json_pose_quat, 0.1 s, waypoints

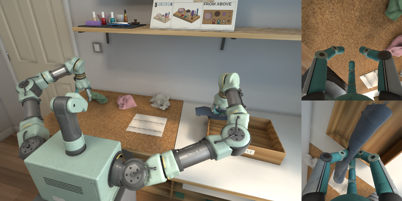R 529 -537 171, 40 -4 -91, -91 10 -41, 7, tips 0 -16 145, 8 5 144, -7 5 144. L 510 296 150, 9 0 -100, 100 4 9, 44, tips 0 30 146, 26 -15 147, -26 -15 147. Base. Camera -332 -365 666, 85 22 -47, 25 -97 1
{"right": {"position": [0.529, -0.537, 0.171], "rotation": [0.141, -0.655, 0.726, -0.152], "gripper": 0.007, "thumb": [0.000, -0.016, 0.145], "index": [0.008, 0.005, 0.144], "middle": [-0.007, 0.005, 0.144]}, "left": {"position": [0.510, 0.296, 0.150], "rotation": [0.033, 0.693, 0.719, 0.029], "gripper": 0.044, "thumb": [0.000, 0.030, 0.146], "index": [0.026, -0.015, 0.147], "middle": [-0.026, -0.015, 0.147]}, "base": [0.000, 0.000, 0.000]}

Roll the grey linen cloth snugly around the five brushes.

{"right": {"position": [0.540, -0.591, 0.170], "rotation": [0.126, -0.658, 0.730, -0.138], "gripper": 0.000, "thumb": [0.000, -0.007, 0.141], "index": [-0.001, 0.000, 0.138], "middle": [0.002, -0.002, 0.138]}, "left": {"rotation": [0.028, 0.692, 0.721, 0.029], "thumb": [0.000, 0.031, 0.147]}}
